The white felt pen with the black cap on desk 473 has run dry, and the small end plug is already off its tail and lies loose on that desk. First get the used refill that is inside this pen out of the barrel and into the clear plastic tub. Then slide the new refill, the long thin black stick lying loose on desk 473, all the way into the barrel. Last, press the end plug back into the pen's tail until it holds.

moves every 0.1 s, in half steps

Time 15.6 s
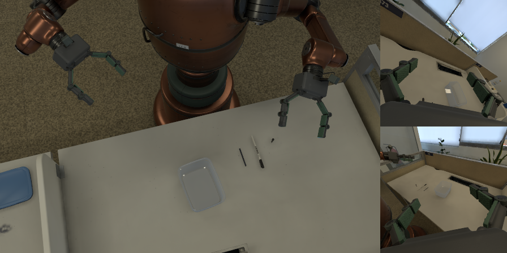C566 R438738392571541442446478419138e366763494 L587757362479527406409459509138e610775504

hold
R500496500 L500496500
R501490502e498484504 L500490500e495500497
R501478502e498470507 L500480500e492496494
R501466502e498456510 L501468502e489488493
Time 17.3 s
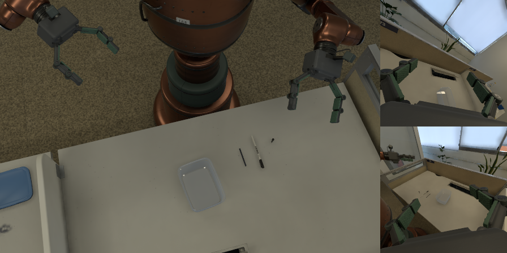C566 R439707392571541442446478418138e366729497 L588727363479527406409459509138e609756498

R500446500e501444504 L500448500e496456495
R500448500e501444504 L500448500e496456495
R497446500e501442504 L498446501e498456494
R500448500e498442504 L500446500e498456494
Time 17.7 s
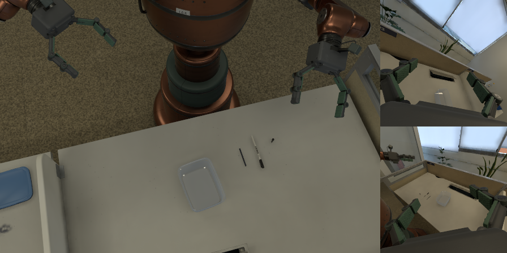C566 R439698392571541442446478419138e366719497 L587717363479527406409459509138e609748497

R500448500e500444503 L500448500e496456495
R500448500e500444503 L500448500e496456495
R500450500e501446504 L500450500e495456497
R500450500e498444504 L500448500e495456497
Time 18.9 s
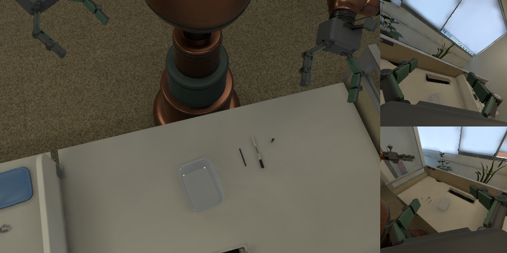C566 R438675392571541442446478419138e366693500 L587695362479527406409459509138e604728495

hold
L500498500
L494496500498502501500
L485492494494506502500
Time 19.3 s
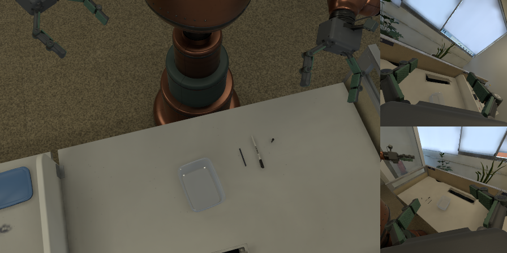C566 R438675392571541442446478419138e366693500 L587695362478527406409459509138e604728495

L471488488490510503500e502502493
R500498500 L458482481484514506500e505500491
L444476477481518508500e508500488
L437472475476520512500e506502485
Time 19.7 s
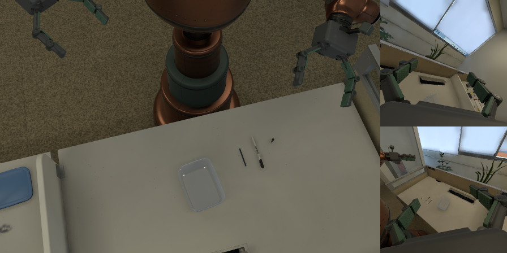C566 R438675392571541442446478419138e366693500 L581692359471519406412457519138e605728493

L434470471472520516500e504502483
L438472466470518520500e506504482
L445478462470512523500e506504479
L455490459474506525500e508504478
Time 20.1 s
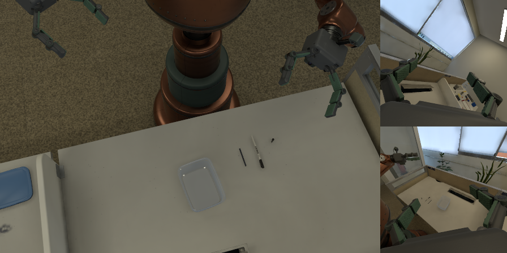C566 R438675392571541442446478419138e366693500 L570687354459499409420453537138e606729490

L469510453481496527500e505506478
L480536449488488526500e505506478
L489570444498480523500e505504478
L495610444510472515500e506504479
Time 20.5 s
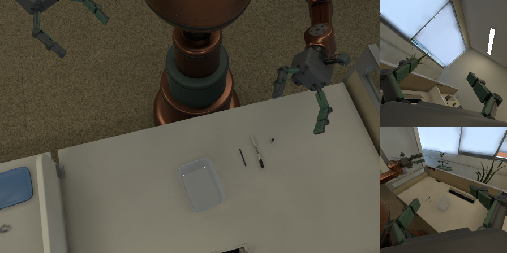C566 R438675392571541442446478419138e366693500 L565692345465484408426445538138e608730486

L500650450522468508500e509502479
L500688463534466497500e512500480
L500716484544466487500e516496482
L496736508553470476500e520492480
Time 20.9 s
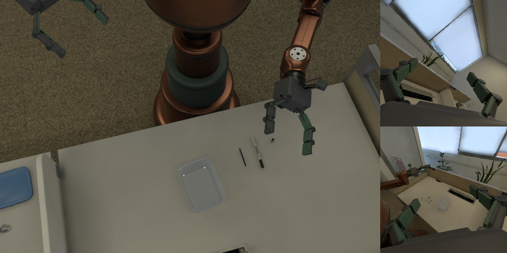C566 R438675392571541442446478419138e366693500 L565721337484500401422439513138e607731483

L494748536560474468500e523490481
L495746562563480463500e520492480
L497732583565488459500
L501712601563494457500
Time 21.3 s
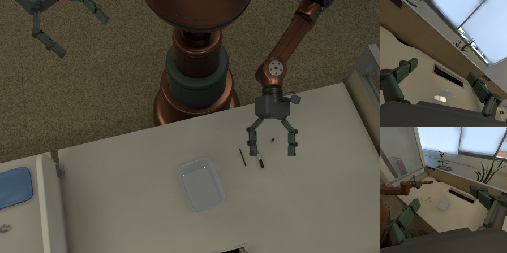C566 R438675392571541442446478419138e366693500 L564759344499531405412454486138e610730481

L506684607559498458500
L509656607553502461500e510496487
L510624599545504467500e510496487
L511596582538504474500e510496487
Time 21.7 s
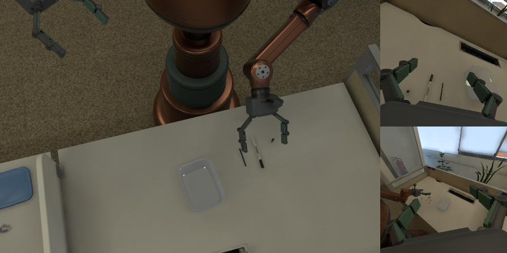C566 R438675392571541442446478419138e366693500 L565794364513562423404488474138e612729479

L510566562527504480500e505500491
L507538539518502487500e502500493
hold
hold
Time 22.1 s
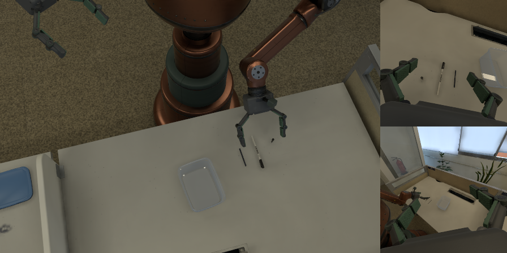C566 R438675392571541442446478419138e366693500 L566803373518570431403500475138e612729478

L500500500
hold
hold
L500504500500500500460
L499510498500500500460
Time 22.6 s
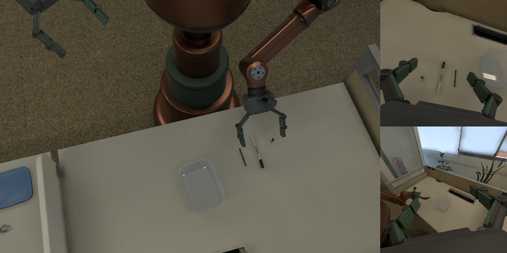C566 R438675392571541442446478419138e366693500 L566803373518570431403500475137e612729478

L497516500500500500460
L496518498500500500460
L497520500500500500460
L496522498500500500460
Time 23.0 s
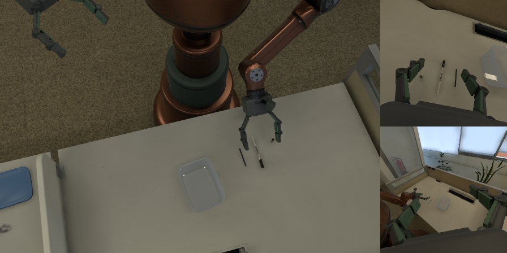C566 R438675392571541442446478419138e366693500 L565806373518570431403500475105e611730477

L494522500500500500460
L494520500500500500460
L494520500500500500460
L497522500500500500460
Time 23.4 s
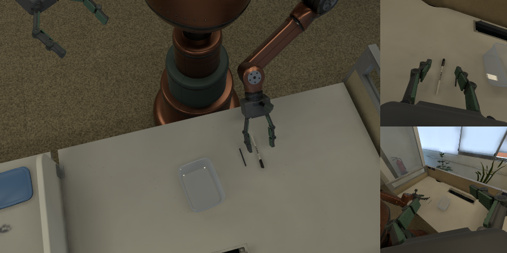C566 R438675392571541442446478419138e366693500 L565810372518570431403500475073e609731477

L499522498500500500460
L499524496500500500460
L501532486500500500467
L503542479
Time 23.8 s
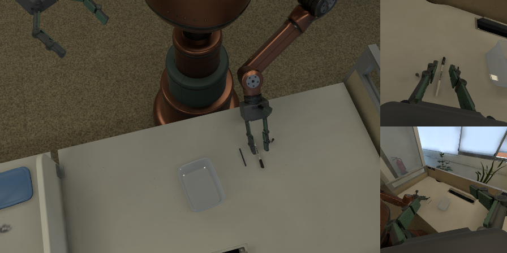C566 R438675392571541442446478419138e366693500 L564814372518570431403500475037e607733475

L506550476
R500500500 L505550481
L504540489
L502528496
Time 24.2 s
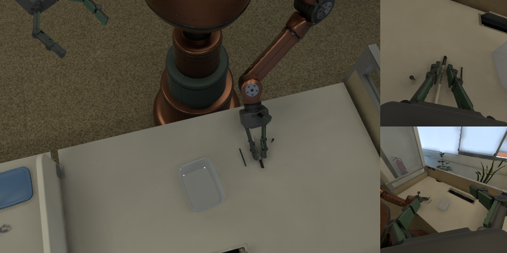C566 R438675392571541442446478419138e366693500 L565823368518570431403500475022e605735471

L500516500
L500514500501500502490
L500514500503500500490
L500514500503500500490
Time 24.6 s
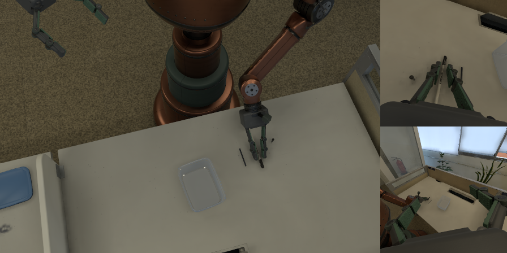C566 R438675392571541442446478419138e366693500 L565823368518569430403500475021e604735471

hold
L504512502503500500486
L505512503
hold
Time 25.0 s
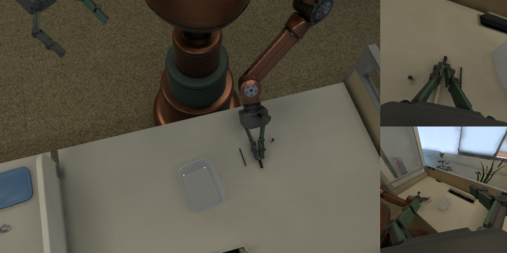C566 R438675392571541442446478419138e366693500 L565823368518569430403500475008e604736471

hold
hold
hold
hold
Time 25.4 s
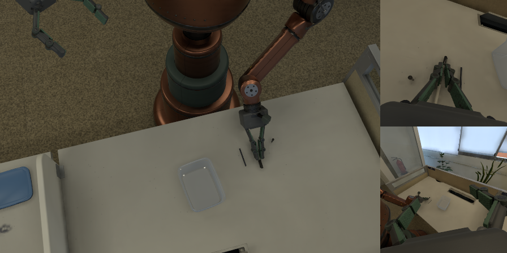C566 R438675392571541442446478419138e366693500 L565823368518569430403500475007e604736471

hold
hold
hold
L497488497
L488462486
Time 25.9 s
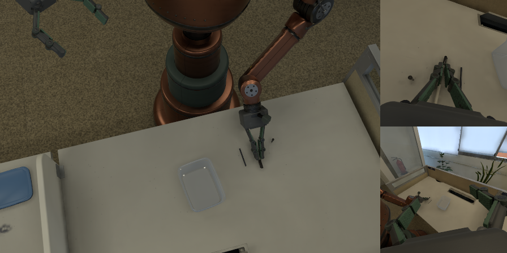C566 R438675392571541442446478419138e366693500 L565823368518569430403500475007e604736471

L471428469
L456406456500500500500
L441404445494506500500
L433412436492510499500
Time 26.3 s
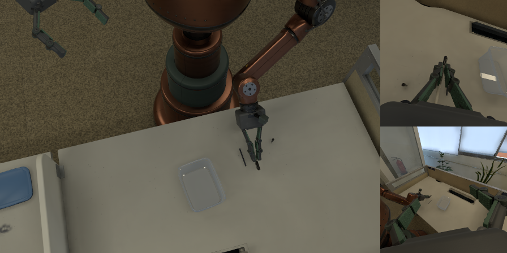C566 R438675392571541442446478419138e366693500 L560811362517570431403500475008e605736467

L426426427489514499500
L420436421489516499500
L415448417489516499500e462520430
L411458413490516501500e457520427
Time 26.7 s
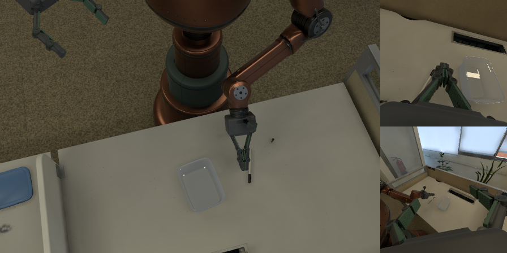C566 R438675392571541442446478419138e366693500 L545797347511565425401499485000e601739455

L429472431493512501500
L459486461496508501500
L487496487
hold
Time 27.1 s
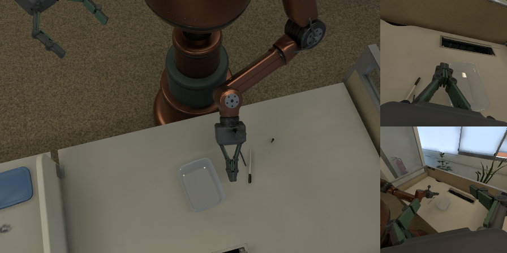C566 R438675392571541442446478419138e366693500 L536794338507563422401499490000e596741448

hold
L500500500
L501500502500500500522
L520500520503506500500
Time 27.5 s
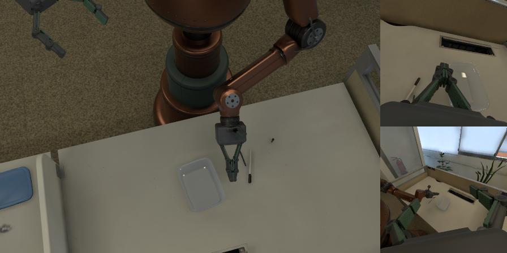C566 R438675392571541442446478419138e366693500 L536794338507562422400499490000e596741448

L543504542507512499500
L567524561509518498500
L579546572509522498500
L581568575510522499500
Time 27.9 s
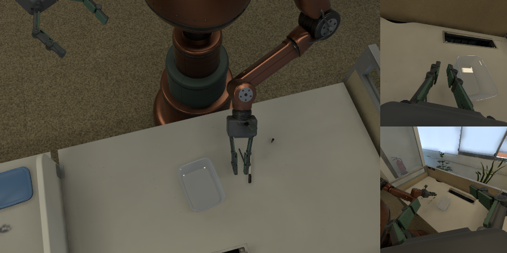C566 R438675392571541442446478419138e366693500 L545797347500566425400500499022e608734454

L577578574510522499500
L562572558509518498500
L543558542507514499500e526478528
L524534522
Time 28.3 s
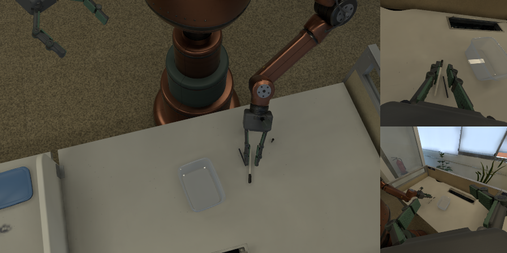C566 R438675392571541442446478419138e366693500 L556810358492570429401500511022e618727461

L511516509503504500500
hold
hold
hold
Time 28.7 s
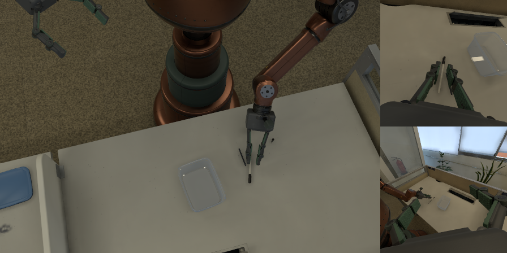C566 R438675392571541442446478419138e366693500 L558812359491570430401500513022e619727462

L496522485500498500500
L491544471500494500500
L489556468
L491550476
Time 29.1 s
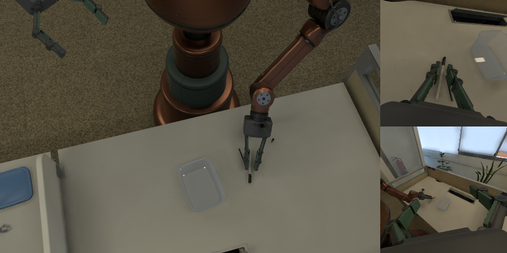C566 R438675392571541442446478419138e366693500 L556819355493570429401500510022e614731460

L495538488
L499528496
hold
hold
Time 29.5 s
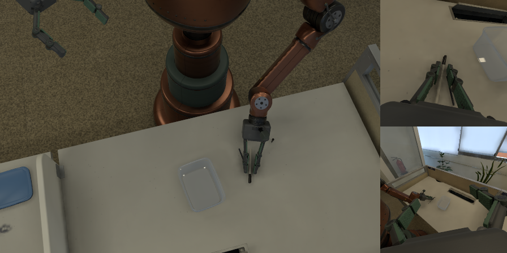C566 R438675392571541442446478419138e366693500 L556823354493570429401500510022e610733459

hold
L501506502500500500490
L501506502500500500490
L501506502500500500490
L501504502502500499489
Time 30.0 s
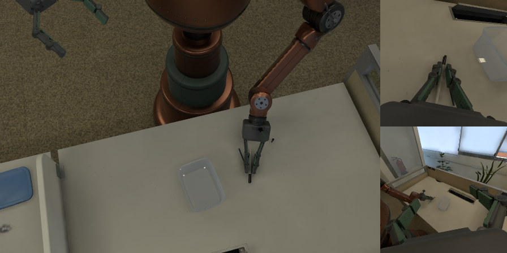C566 R438675392571541442446478419138e366693500 L556823354493570429401500510014e610733459

hold
L501504502
hold
L501504502500498500497
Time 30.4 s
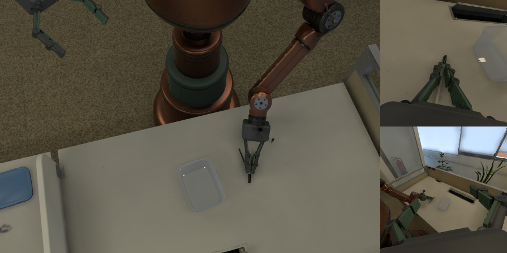C566 R438675392571541442446478419138e366693500 L556823354493570429401500510008e610733459

hold
hold
hold
L496480495
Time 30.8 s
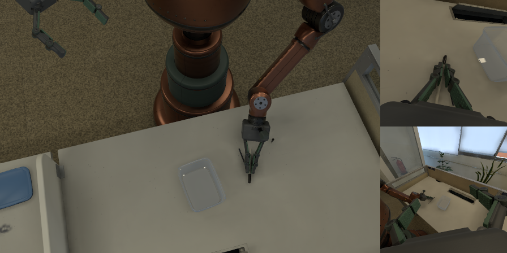C566 R438675392571541442446478419138e366693500 L556823354493570429400500510007e609734459

L488454489
L472422476
L459406467
L446402454496502501500
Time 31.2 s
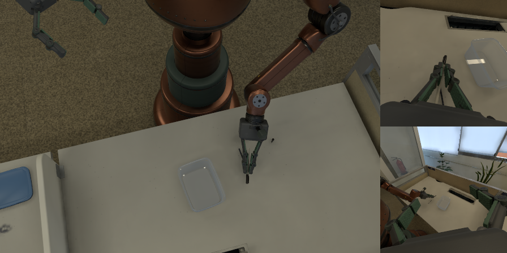C566 R438675392571541442446478419138e366693500 L551810350493570429400500509007e613731455

L434408443491502502500e486508452
L425422435488502502500e463520450
L417434429488500502500
L410450424487500500500
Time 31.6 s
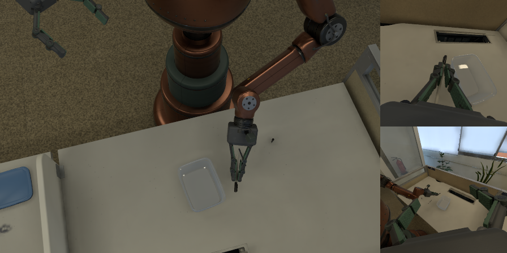C566 R438675392571541442446478419138e366693500 L540798340492566425401500510007e609733445

L406464419487500500500
L404478419486502502500
L404488419486502502500
L404500419486502502500
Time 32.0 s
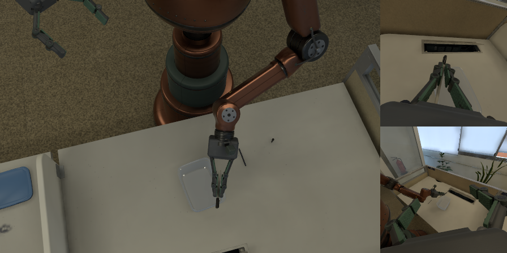C566 R438675392571541442446478419138e366693500 L521793323491559419401500511007e595738434

L406510419484502503500
L419514432480502504500
L438514450473502505500
L465502480465500505500
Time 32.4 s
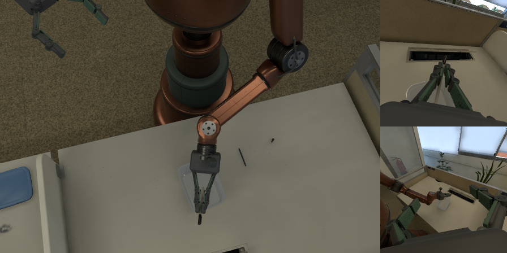C566 R438675392571541442446478419138e366693500 L508795312490547412401500511007e579741425

L487492503460500505500
L500484518457502505500
L502484524457502505500
L502482524455502506500
